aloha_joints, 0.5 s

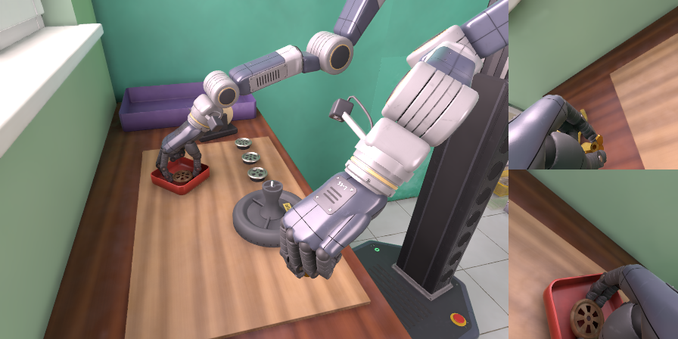R joints 5 41 -4 35 -10 -41 20, 676 -260 27, 0 0 -100, 96 -27 1, 46, tips 15 14 124, 24 76 126, 6 75 125, -10 43 56, -22 42 51. L joints -29 52 67 66 -24 -61 -39, 645 214 146, 0 0 -100, -100 8 0, 0, tips 15 -37 124, 16 -58 125, 7 -45 63, -10 -43 56, -22 -42 51. Torso joints 703. Base. Camera 841 435 477, -40 -74 -54, -88 48 -1
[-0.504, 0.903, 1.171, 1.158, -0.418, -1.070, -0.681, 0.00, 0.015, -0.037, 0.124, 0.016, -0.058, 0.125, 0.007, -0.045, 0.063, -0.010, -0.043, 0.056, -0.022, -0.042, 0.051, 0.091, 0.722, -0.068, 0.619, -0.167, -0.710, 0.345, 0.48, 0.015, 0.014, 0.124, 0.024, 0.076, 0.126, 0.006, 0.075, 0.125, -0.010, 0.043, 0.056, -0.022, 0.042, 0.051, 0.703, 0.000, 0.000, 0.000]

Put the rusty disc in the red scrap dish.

[-0.503, 0.904, 1.170, 1.156, -0.419, -1.069, -0.680, 0.00, 0.016, -0.051, 0.120, 0.018, -0.045, 0.119, 0.006, -0.045, 0.063, -0.010, -0.043, 0.055, -0.021, -0.041, 0.052, 0.091, 0.722, -0.068, 0.614, -0.168, -0.709, 0.345, 0.52, 0.015, 0.012, 0.124, 0.024, 0.078, 0.125, 0.006, 0.078, 0.125, -0.010, 0.043, 0.056, -0.021, 0.041, 0.052, 0.702, 0.000, 0.000, 0.000]
